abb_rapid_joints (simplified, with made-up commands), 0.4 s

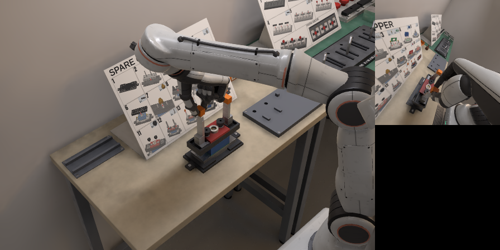R joints -31 6 83 -87 138 61, 503 114 210, 1 -1 -100, 2 -100 1, 3, tips 21 49 176, 23 83 178, 9 64 89, -15 61 80, -31 60 72. Torso joints 345. Base. Camera -169 690 942, 58 -46 -67, -65 -76 -4
MoveAbsJ [-30.8,5.8,83.1,-86.6,138.2,61.2], v10, fine, tool0;
g_MoveTo 2.9;
Set_thumb [21.0,49.4,176.3];
Set_index [22.8,83.1,178.3];
Set_middle [9.1,64.1,88.9];
Set_ring [-14.6,60.7,79.5];
Set_little [-31.4,59.6,72.2];
Set_torso [344.8];
Set_base [0.0,0.0,0.0];

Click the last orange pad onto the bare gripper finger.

MoveAbsJ [-30.6,5.6,84.0,-85.5,137.2,62.4], v20, fine, tool0;
g_MoveTo 0.3;
Set_thumb [22.3,62.7,172.1];
Set_index [24.7,69.6,174.1];
Set_middle [9.0,64.0,88.7];
Set_ring [-14.8,61.1,79.2];
Set_little [-30.9,59.6,72.3];
Set_base [-0.1,-0.1,0.0];
